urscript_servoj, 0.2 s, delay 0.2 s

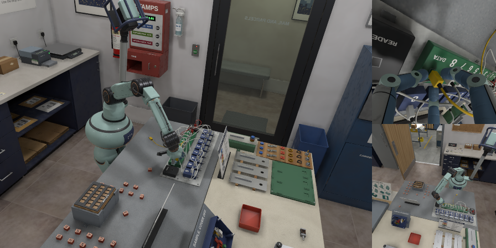R joints 33 51 75 29 69 -137, 516 -212 941, 2 48 -88, 0 88 48, 26, tips 0 -19 146, 19 10 146, -19 10 146. Torso joints 315. Base. Camera 877 -1496 2023, -21 82 -53, 95 29 8
servoj([0.5691, 0.8816, 1.3043, 0.5059, 1.2109, -2.3996])
rq_move(208)
set_thumb([0.000, -0.019, 0.146])
set_index([0.019, 0.010, 0.146])
set_middle([-0.019, 0.010, 0.146])
set_torso([0.315])
set_base([0.000, 0.000, 0.0000])

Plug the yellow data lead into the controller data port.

servoj([0.4690, 0.7424, 1.4552, 0.2803, 0.9855, -2.2039])
set_thumb([0.000, -0.021, 0.146])
set_index([0.018, 0.011, 0.146])
set_middle([-0.019, 0.011, 0.147])
